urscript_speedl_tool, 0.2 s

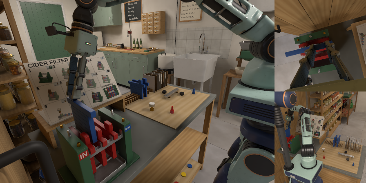R -215 171 447, -24 94 -24, -72 0 70, 31. Base. Camera 486, -2 38 93, 100 4 0

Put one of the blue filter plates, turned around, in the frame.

speedl(in_tool([-0.035, 0.000, 0.097, 0.00, 0.00, 0.00]), a=5)
rq_move(255)
set_base([0.000, 0.000, 0.00])
